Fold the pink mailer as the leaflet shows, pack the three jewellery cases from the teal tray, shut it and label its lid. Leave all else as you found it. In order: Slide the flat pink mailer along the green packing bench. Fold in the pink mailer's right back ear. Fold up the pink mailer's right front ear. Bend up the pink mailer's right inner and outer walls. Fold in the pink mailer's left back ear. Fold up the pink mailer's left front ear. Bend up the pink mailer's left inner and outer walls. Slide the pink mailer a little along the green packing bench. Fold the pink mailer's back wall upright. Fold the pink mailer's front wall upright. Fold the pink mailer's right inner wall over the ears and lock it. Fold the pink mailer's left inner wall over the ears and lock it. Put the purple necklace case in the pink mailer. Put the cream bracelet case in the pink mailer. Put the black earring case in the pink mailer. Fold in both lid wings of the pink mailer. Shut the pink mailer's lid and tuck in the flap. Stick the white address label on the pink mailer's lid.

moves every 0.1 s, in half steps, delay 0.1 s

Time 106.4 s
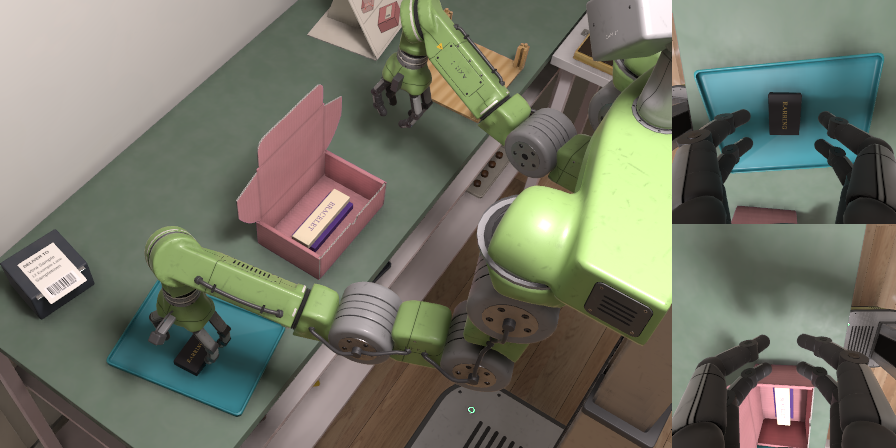C553 R542800556492599506582510444030t519477646i518523647m482523647r482477647e599763500 L447820434500600500412500548075t519546646i518454647m482454647r482546647e521765411

hold
hold
hold
L504528497t500495500i500505500m500505500r500495500
L504554497500498500500
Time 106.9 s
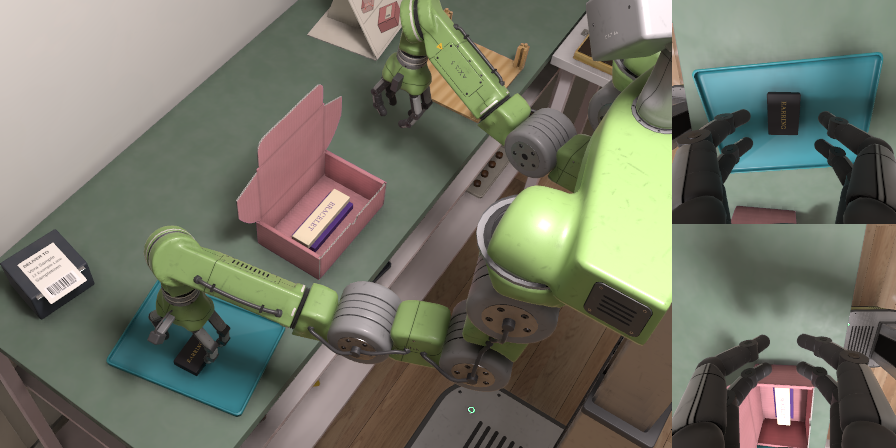C553 R542800556492599506582510443030t519477646i518523647m482523647r482477647e599763500 L447822434500600500412500548074t519545646i518455647m482455647r482545647e521766411

L504552497t500495500r500495500
L501532498t500495500i500505500m500505500r500495500
L503524499t500495500i500505500m500505500r500495500
L503520499t500495500i500505500m500505500r500495500
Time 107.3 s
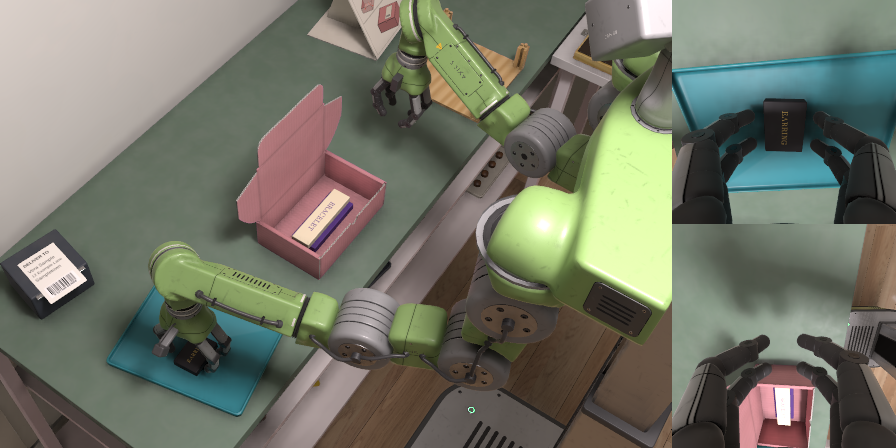C553 R542800556492599506582510443030t519477646i518523647m482523647r482477647e599763500 L447831434500600500412500547061t519538647i518461647m482461647r482539647e521770410

L503512499t500495500i500505500m500505500r500495500
Lt500495500i500505500m500505500r500495500
Lt500495500i500505500m500505500r500495500
Lt500495500i500505500m500505500r500495500
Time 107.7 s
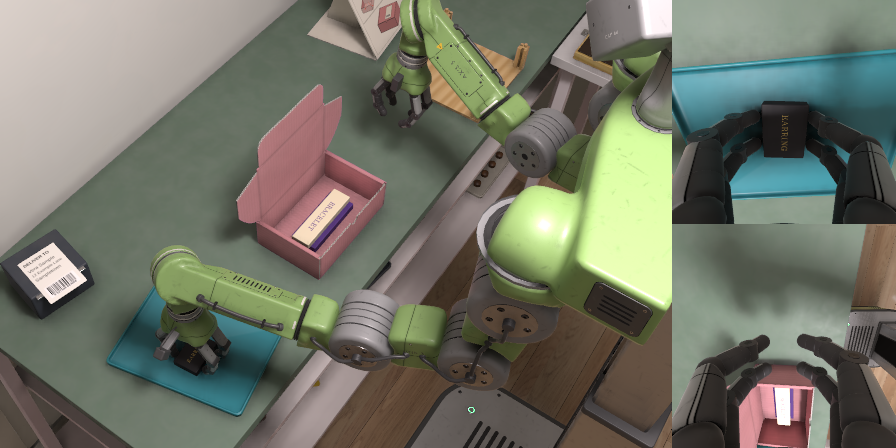C553 R542800556492599506582510443030t519477646i518523647m482523647r482477647e599763500 L447833434500600500412500547050t519532647i518466647m482466647r482534647e521771410

Lt500495500i500505500m500505500r500495500
L503496499t500501500i500501500m500501500r500495500
L503482499t500496499i500507499m500507499r500494499
L502460501t500489497i500517496m500517496r500485496
L500434500t500482495i500526492m500526492r500476493
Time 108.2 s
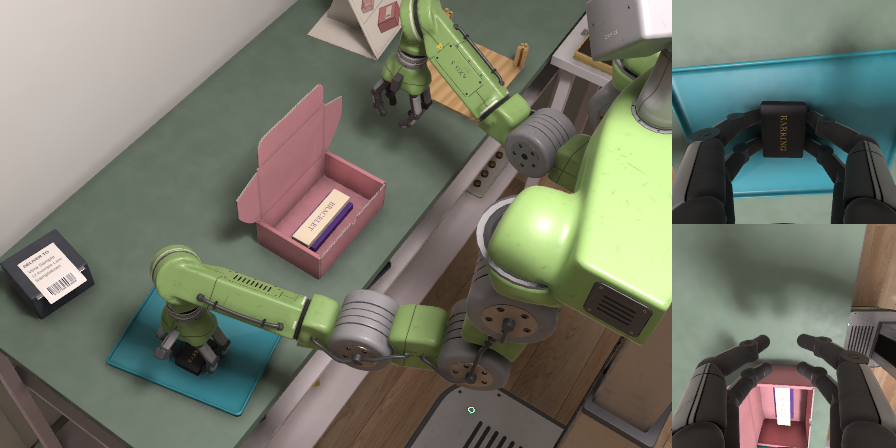C553 R542800556492599506582510443030t519477646i518523647m482523647r482477647e599763500 L448832434500600500412500547047t519531647i518467647m482468647r482531647e521770410

L501422498t500482495i500526492m500526492r500475492
L501446498m500525492
L503480499
hold
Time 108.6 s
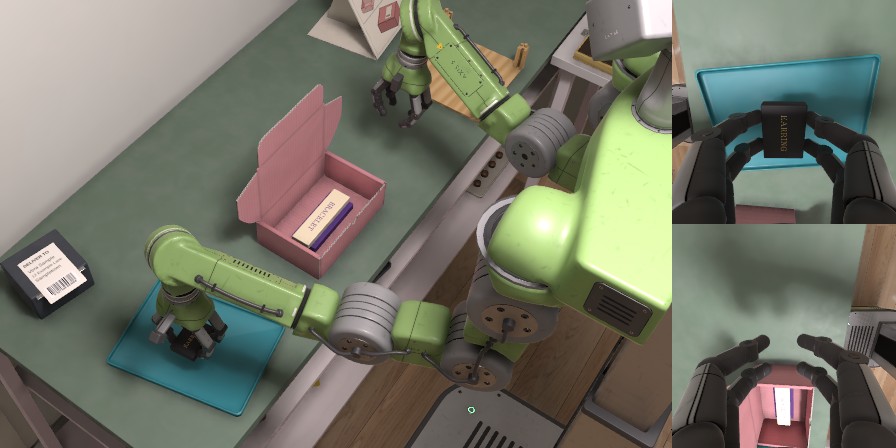C553 R542800556492599506582510443030t519477646i518523647m482523647r482477647e599763500 L448818434500600500412500547043t519529646i518470646m482470646r482530646e521765411

hold
L529460505500504500500
L558424512500508500500
L586432533500510500500
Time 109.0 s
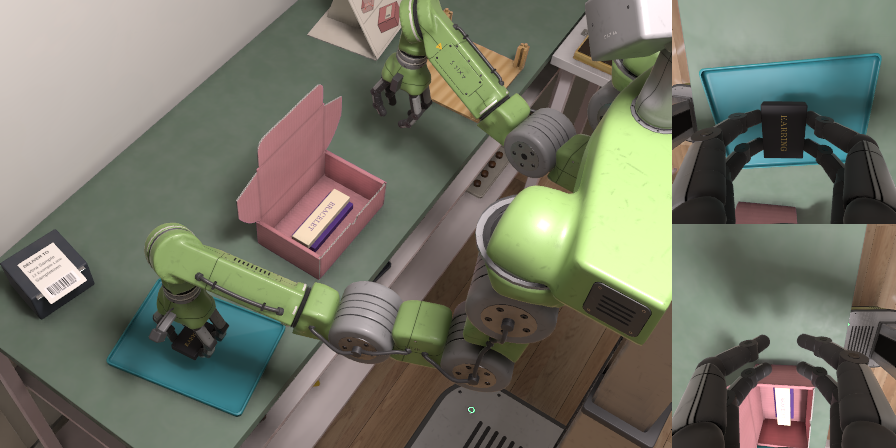C553 R541800556492600506582510443030t519477646i518523647m482523647r482477647e599763500 L451813435500600500413500549043t519529646i518470646m482470646r482530646e525763410

L601462553500510500500
L600484573500510500500
L590496585499508497500
L583504595499506497500
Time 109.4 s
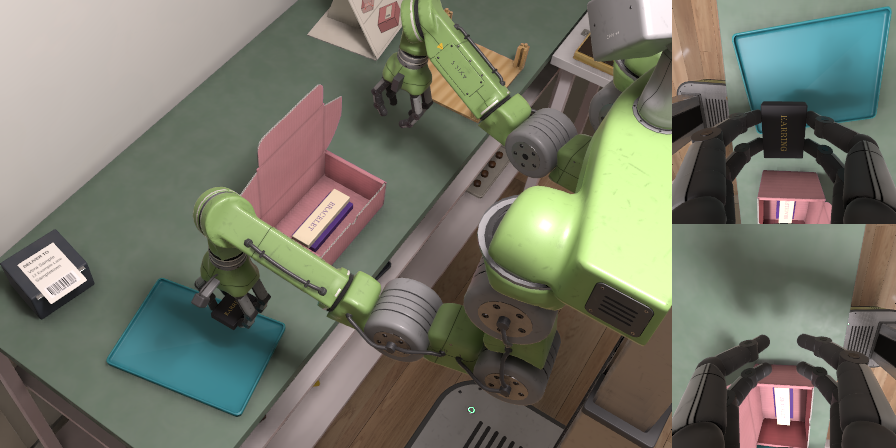C553 R542800556492599506582510443030t519477646i518523647m482523647r482477647e599763500 L471806447499600500417499555043t519529646i518470646m482470646r482530646e538763412

L576508601
L570508604
L565508604
L562510607
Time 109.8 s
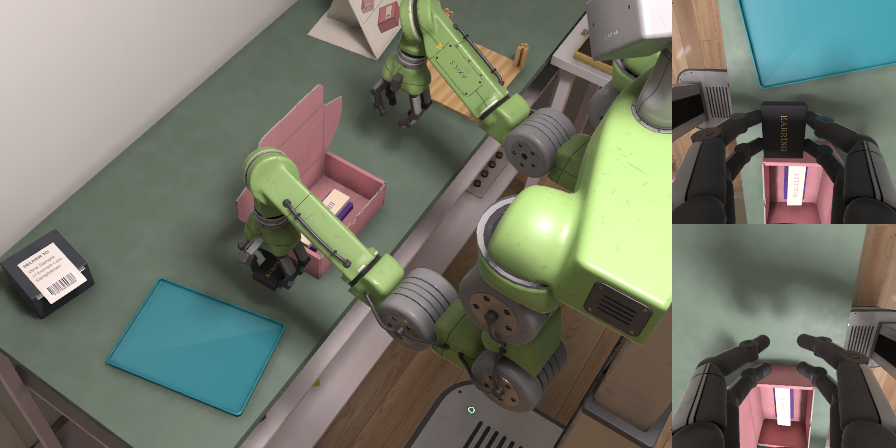C553 R542800556492599506582510444030t519477646i518523647m482523647r482477647e599763500 L486807469499600499417500556043t519529646i518470646m482470646r482530646e541765420

L557510612
L552512614
L547514614
L546518613
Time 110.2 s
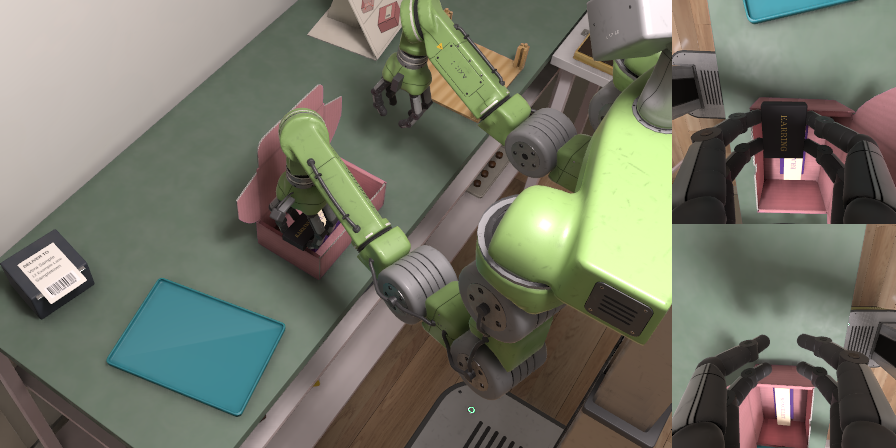C553 R542800556492599506582510444030t519477646i518523647m482523647r482477647e599763500 L497810493500600499417501556043t519529646i518470646m482470646r482530646e540766434

L542516607
L528510567
L509502522
hold
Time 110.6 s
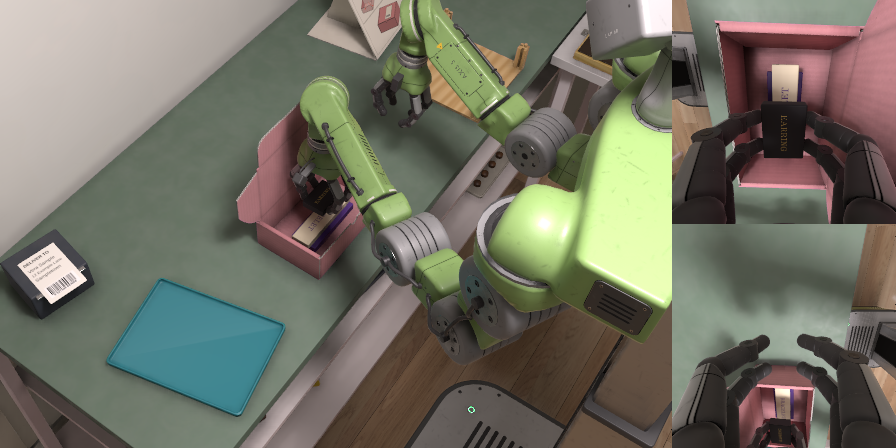C553 R542800556492599506582510443030t519477646i518523647m482523647r482477647e599763500 L504813511500600499417501556043t519529646i518470646m482470646r482530646e540764444

L498498495
L500504496
L499528497503500499500
L499550497
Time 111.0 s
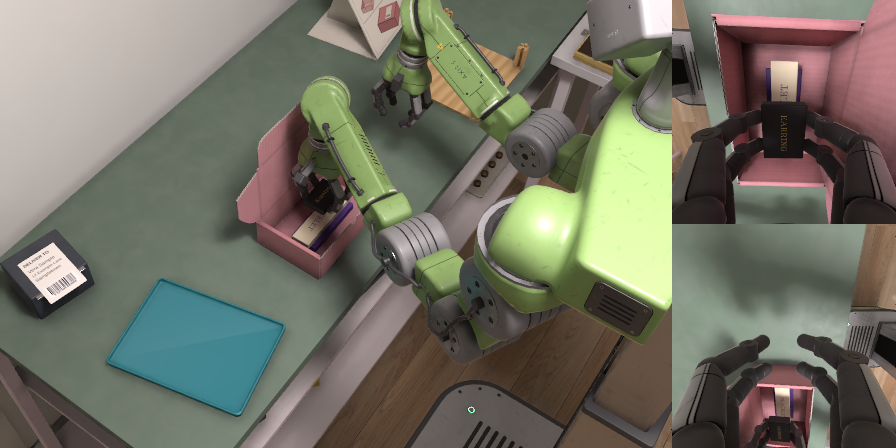C553 R542800556492599506582510444030t519477646i518523647m482523647r482477647e599763500 L504814511500600500417500557043t519529646i518470646m482470646r482530646e540766444

L499546497
L501532498
L501520498
L502516496e499500502
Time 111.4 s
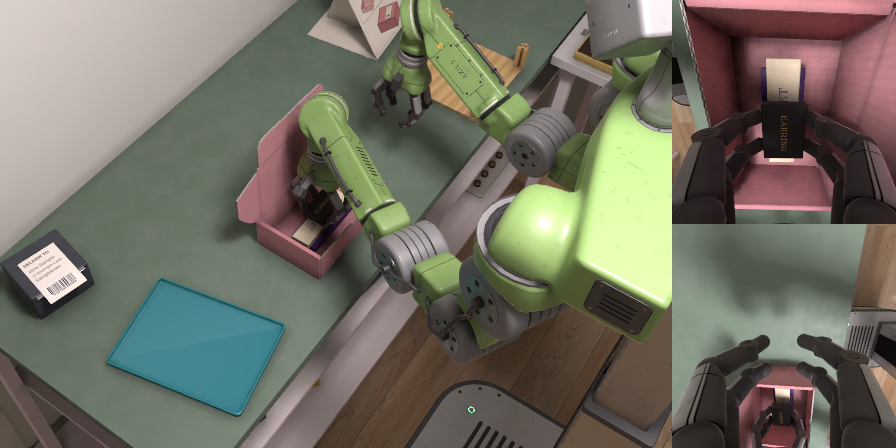C553 R542800556492599506582510443030t519477646i518523647m482523647r482477647e599763500 L504823511500600500417500556043t519529646i518470646m482470646r482530646e540770443

hold
hold
L501500498
hold
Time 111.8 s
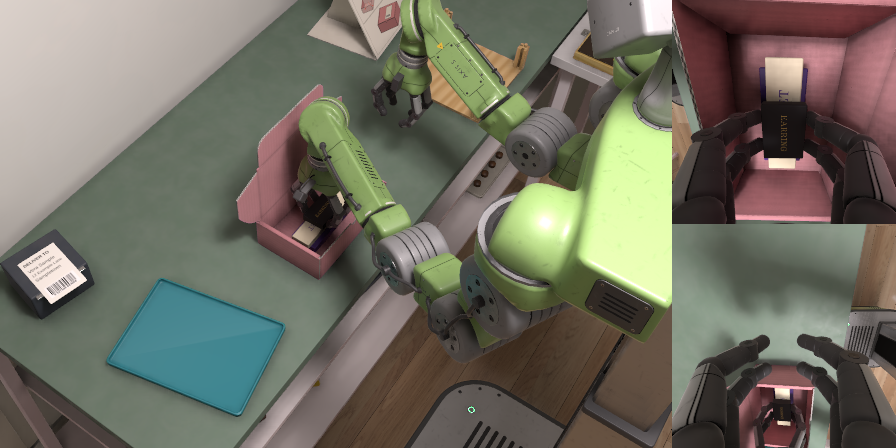C553 R542800556492599506582510443030t519477646i518523647m482523647r482477647e599762500 L504825511500600500417500556043t519529646i518470646m482470646r482530646e541769443

Lt500487496i500519495m500519495r500481495
Lt500495499i500507499m500507499r500494499
L502496496500502500500t500501500i500499500m500499500r500501500
Lt500501500i500499500m500499500r500501500
L501492498t500502500i500499500m500499500r500501500
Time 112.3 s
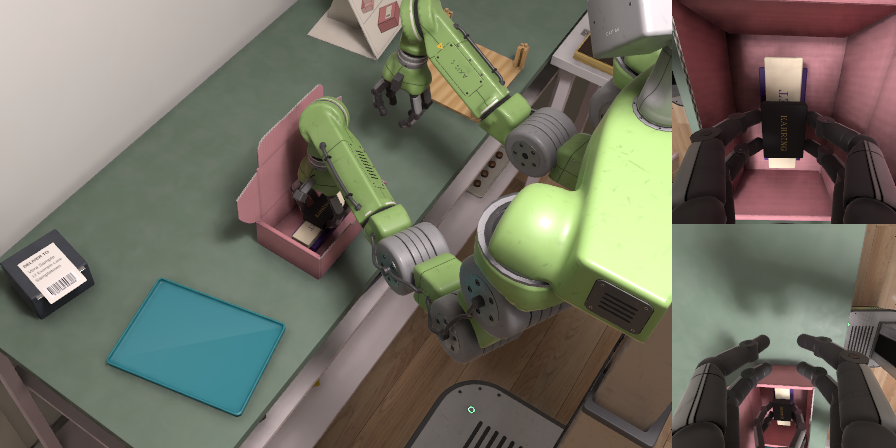C553 R542800556492599506582510443030t519477646i518523647m482523647r482477647e599762500 L504825511500600501418500557047t519531647i518468647m482469647r482531647e541769443

L499468497t500502500i500498500m500498500r500502500
L499438497t500505500i500495500m500495500r500505500
L501432498t500505500i500495500m500494500r500506500
L502442496i500497500m500496500r500504500
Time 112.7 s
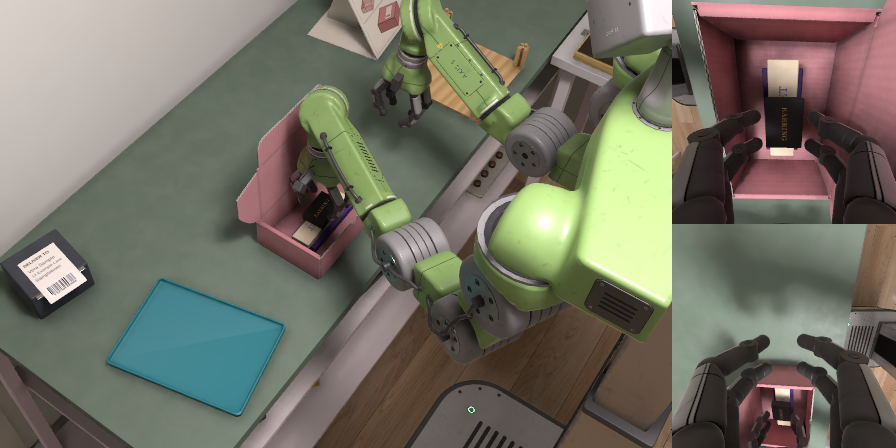C553 R542800556492599506582510443030t519477646i518523647m482523647r482477647e599762500 L504815511500600501418500557056t519536647i518464647m482464647r482536647e540765443

L502466496
L501486498
hold
hold
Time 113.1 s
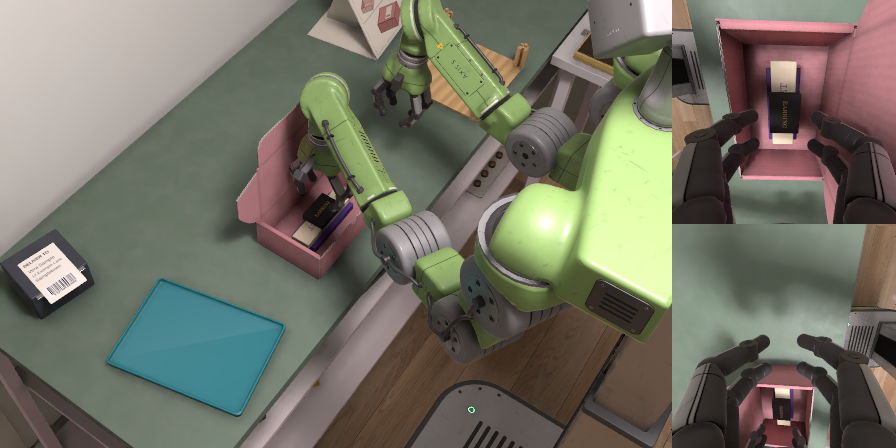C553 R542800556492599506582510443030t519477646i518523647m482523647r482477647e599762500 L504811511500600501418500557058t519537647i518463647m482463647r482537647e540763444

hold
hold
L500498496
L501498494
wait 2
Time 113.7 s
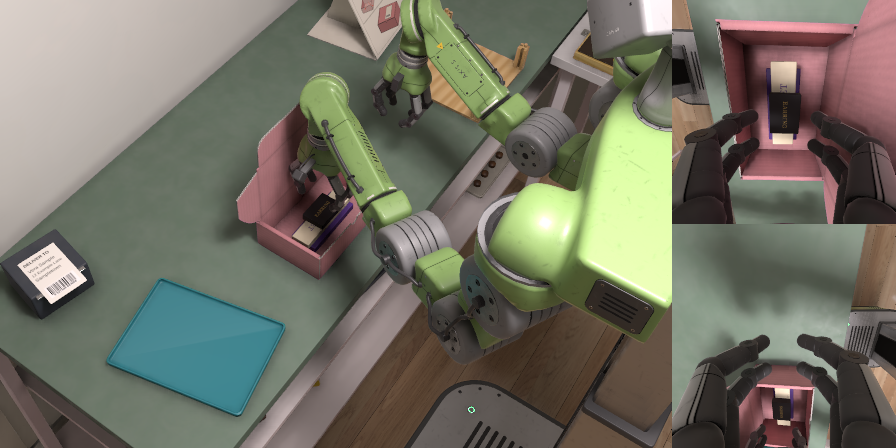C553 R542800556492599506582510443030t519477646i518523647m482523647r482477647e599762500 L504811510500600500418500557058t519537647i518463647m482463647r482537647e540763443

hold
R482464482501500507500 L482470463511500501500t500494500i500506500m500506500r500494500
R463432467502500514500 L462442426522502500500t500489500i500511500m500511500r500489500
R449418458503498517500 L450430410529504500500t500488500i500512500m500512500r500488500
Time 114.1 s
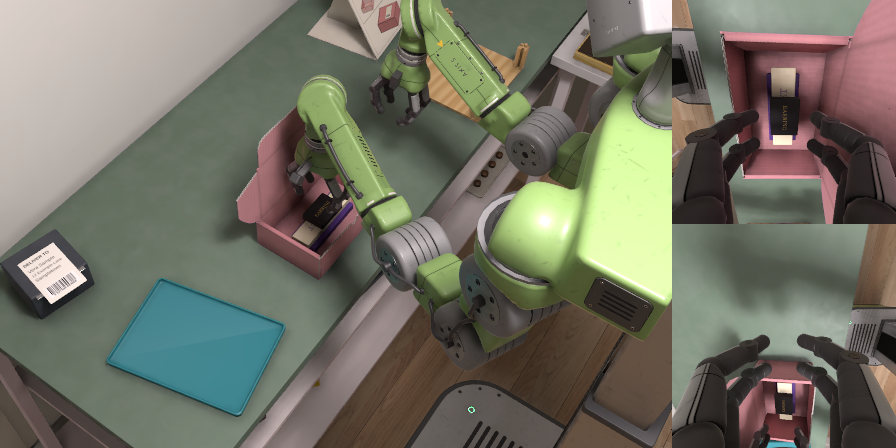C553 R538794553487599506581515443030t519477646i518523647m482523647r482477647e598760500 L500805504500600508418495557048t519532647i518467647m482467647r482533647e540765436

R439426460503498517500 L445434411529504500500t500498499i500503499m500503499r500497499
R428438474500498518500 L437438419529504499500t500493498i500511497m500511497r500489497
R419454492500498518500 L430440429529504499500t500497500i500504500m500504500r500496500
R413476514500498513500 L418446439536504499500t500495500i500508499m500508499r500493499
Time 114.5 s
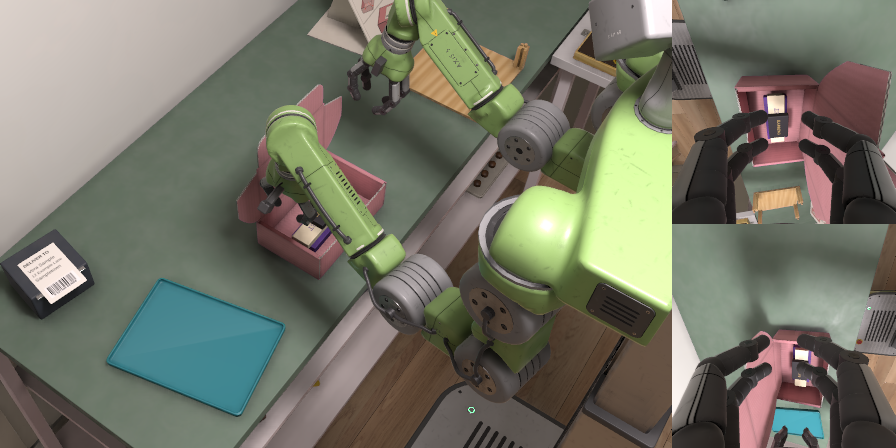C553 R525781547476597507580524445030t519477646i518523647m482523647r482477647e594757500 L489793489501596528420484557032t519525645i518476645m482476645r482524645e539766425

R418498527 L411454450540506499500t500501501i500499501m500499501r500501501
R450504520500500504500 L403476480531504499500t500498499i500504499m500504499r500496499
R483502507 L406494506520502501500t500500501i500497501m500498501r500502501
L443502513i500498501
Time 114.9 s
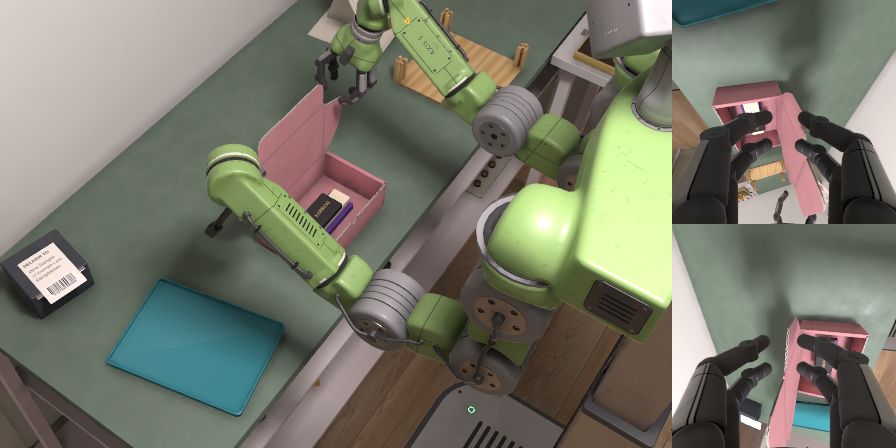C553 R511780552472596507579527445030t519477646i518523647m482523647r482477647e584755506 L469786483503587550421471555026t519522646i518480646m482479646r482521645e529767417

L482500505504500502500t500501501
hold
hold
hold
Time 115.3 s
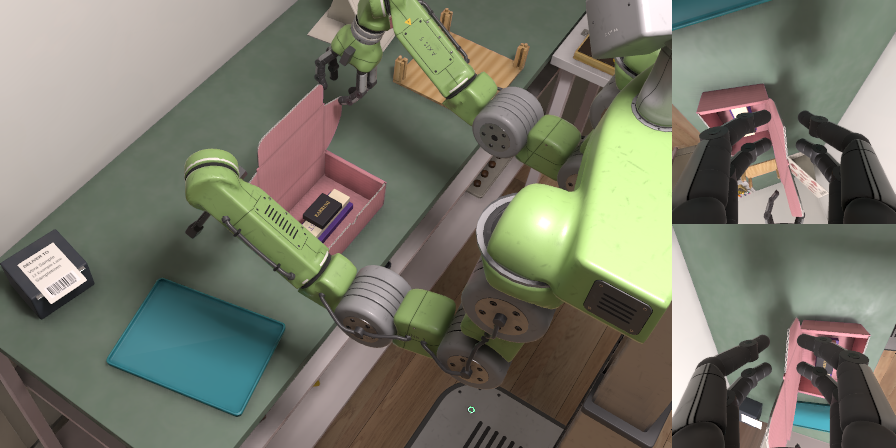C553 R511780552471595507579528445030t519477646i518523647m482523647r482477647e584756506 L465786484502585552422469554029t519523647i518478647m482477647r482523646e524766418

hold
L502500501
R500500500 L504500502
L504500502
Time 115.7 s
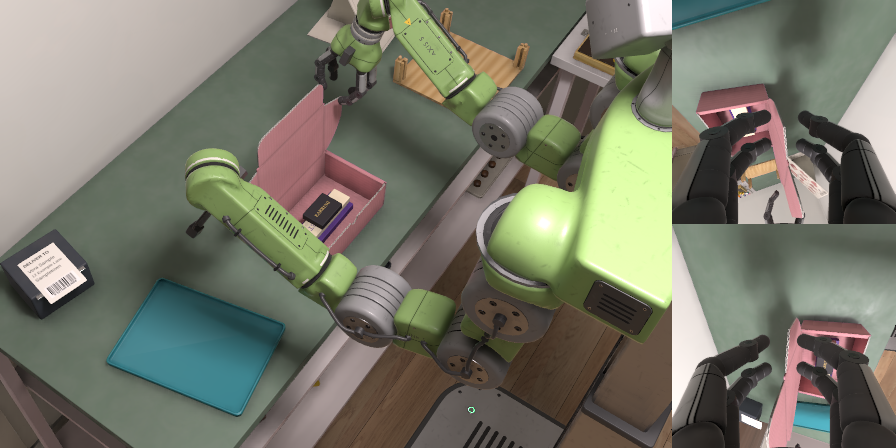C553 R511780552471595507579528445030t519477646i518523647m482523647r482477647e584756506 L464786484502585552422469554029t519523647i518478647m482477647r482523646e524766418

hold
L501498498
hold
R501514498496500494500t500504501i500495500m500495500r500505500 L504514506495500493500t500494500i500506500m500505500r500495500
R497540496489500481500 L511542519485500480500t500489500i500511500m500511500r500489500
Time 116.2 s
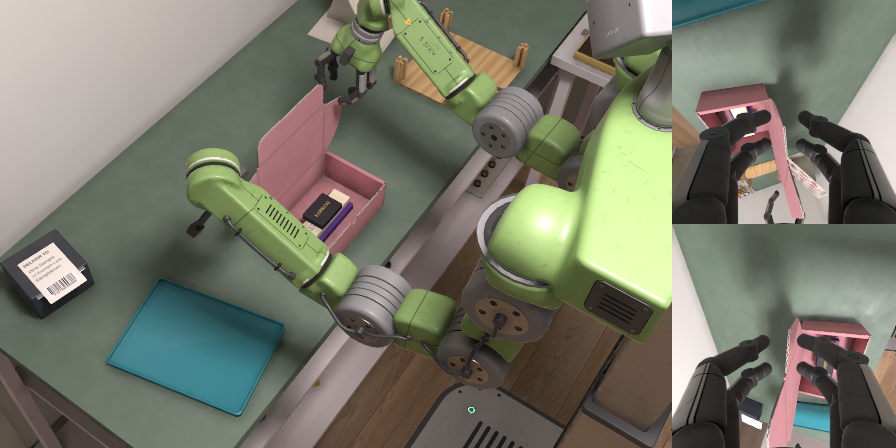C553 R511781552471596507579528445030t519477646i518523647m482523647r482477647e583756506 L464786484503585552422470554029t519523647i518478647m482478647r482523646e524766419

R495556496483500474500t500504500i500495500m500494500r500505500 L516556527480500473500t500496499i500506499m500506499r500495499
R494552495484500477500t500506500i500495500m500494500r500505500 L514554527482500473500t500487495i500519492m500520492r500481493
R497540496488500483500t500506500i500495500m500494500r500505500 L511540519487500481500t500497500i500503500m500503500r500497500
R500526496492500489500t500505500i500495500m500494500r500505500 L509526509491500487500m500501502r500499502
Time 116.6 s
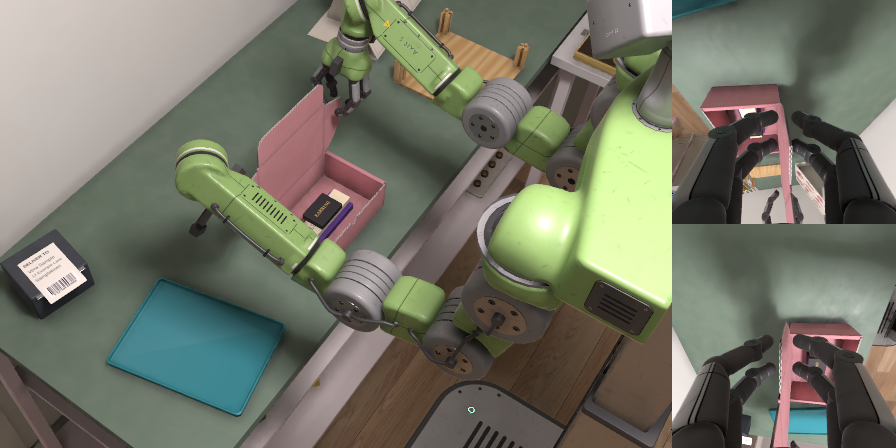C553 R510792551487599496582508443017t519483647i518516647m482516647r482483647e577752510 L467798490519589541418492557003t519511644i518492643m482492643r482510644e519762425

R502512496496500494500t500506500i500495500m500494500r500505500 L507512503t500499500i500503500m500503500r500496499
R504504497499500497500t500506500i500495500m500494500r500505500 L506504501498500499500t500485493i500521489m500521489r500478489
R504500497499508497500t500505500i500495500m500494500r500505500 L505498498498492499500t500500501i500498501m500498501r500501501
R505500498497522496500t500506500i500495500m500494500r500505500 L506498496497476496500t500503502
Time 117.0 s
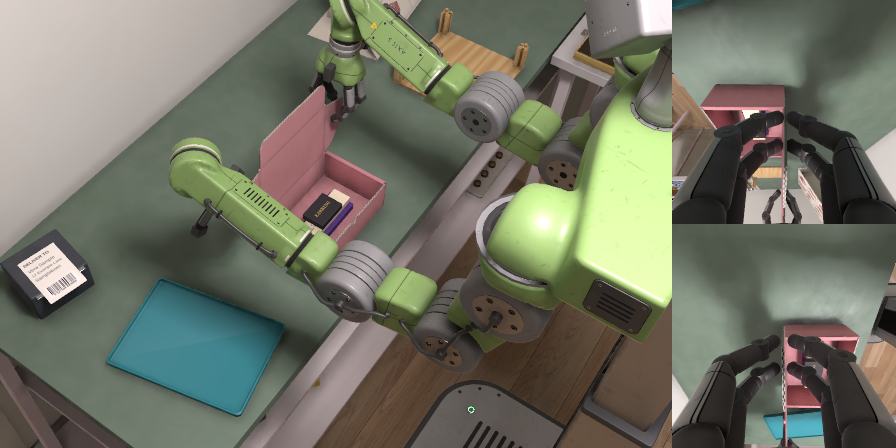C553 R510794550492599493582503443004t519491647i518511647m482509647r482489647e576752511 L468801491523590538418497557000t519508645i518494644m482494644r482508644e518762426

R508498493496538498500t500501500i500495500m500499500r500505500 L514498494499458497500t500504502i500493503m500493503r500505503
R513498486498554499500t500502499i500499499m500496498r500501499 L525500490499440497500i500496501r500503501
R516500481500562500500t500513494i500484492m500480490r500516492 L533498491503428499500i500499500m500499500r500501500e564550469
R515500478500566500500t500524486i500470481m500465478r500529481 L534498494507426499500r500499500
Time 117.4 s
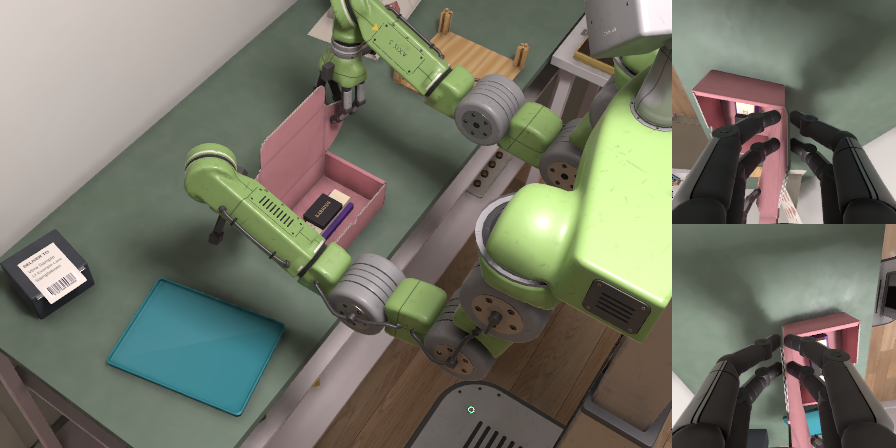C553 R511794549491599494560501420001t519490648i518507646m482510648r482493646e578755509 L471800489510590543403499524010t519513647i518488647m482487647r482512647e528771421

R511498477500568500500t500531479i500463472m500457467r500537472 L534500499512426499500i500501500
R507498477498570499500t500530480i500464473m500458468r500536473 L532502502515426501500m500502499
R503500475498570499500m500459469 L531504504520428505500t500496499
R501498474500570500500r500536474e505508480 L531504508524430509500t500494498m500503499
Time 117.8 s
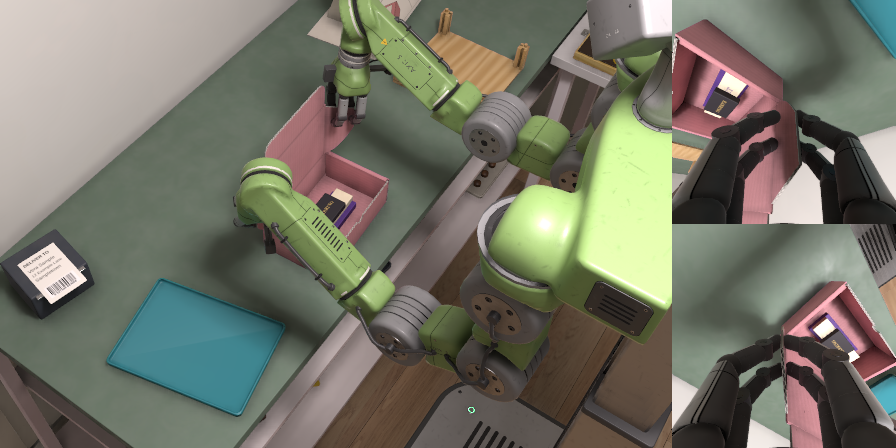C553 R513795545490599499514500401000t519493646i518505645m482507647r482495645e580761505 L477800489483585549404499470012t519516648i518488647m482486647r482511647e544782414

R500498473500570500500e505504480 L532504513527430513500m500504499e543526479
R497498474499568502500 L531504515525430517500t500493498
R495500473502566505500e502514481 L530506517526432524500e535516482
R500502471504562511500 L528510516526436528500t500493498
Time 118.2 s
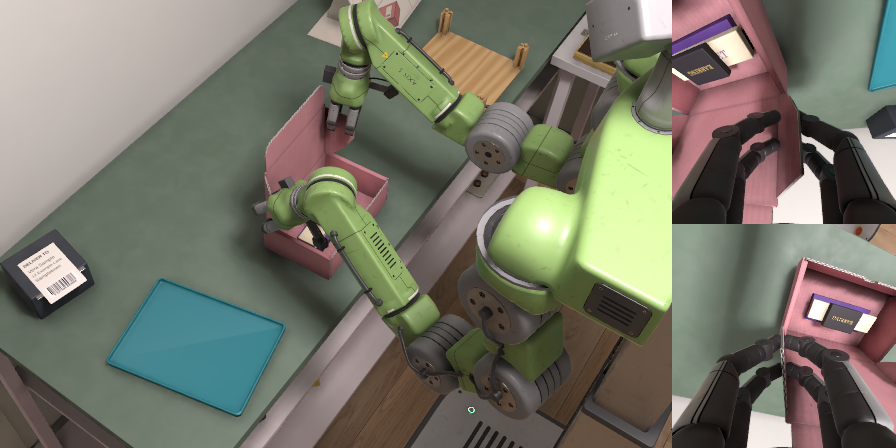C553 R513795540490599504464500407000t519493646i518505645m482507647r482495645e581763500 L482801492449573546431499427009t519513647i518489647m482489646r482511647e558789407

R510510469511548523500 L530516508531452537500m500499500
R526522468520524536500 L531526495535474543500
R538530467528508542500 L529534485534492545500t500496498
R537534469530500543500e621584434 L526536483529500545500e518514453
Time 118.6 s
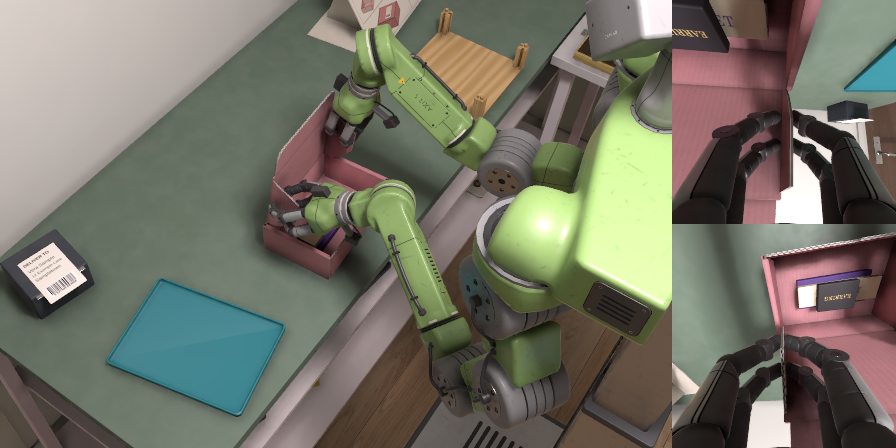C553 R516798535473594519439499421000t519493646i518505645m482506647r482494645e596780490 L487804492421545541455503411006t518510647i518489647m482489646r482511647e566794395

R530534474529498541500 L520536485527502542500
R525534481526496534500 L517536488524504538500
R519528484520496527500 L512532493519504529500t500498499
R509516491512496517500 L507518499510502516500
